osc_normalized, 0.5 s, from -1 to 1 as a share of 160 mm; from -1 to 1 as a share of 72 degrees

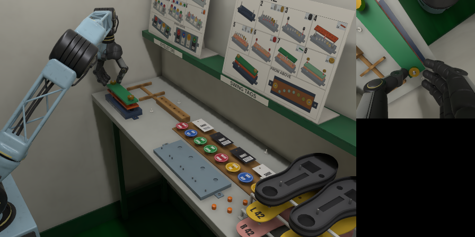R 703 398 102, 1 0 -100, -74 67 -1, 36, tips 0 -31 176, 30 28 178, 0 28 178, -30 28 178. Base. Camera 68 -1015 783, 50 70 -51, 81 -58 -1

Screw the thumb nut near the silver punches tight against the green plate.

[-0.005, -0.007, -0.005, -0.006, 0.000, 0.638, 0.53, 0.000, 0.000, 0.000, 0.000, 0.000, 0.000, 0.000, 0.000, 0.000, 0.000, 0.000, 0.000, 0.000, 0.000, 0.000]
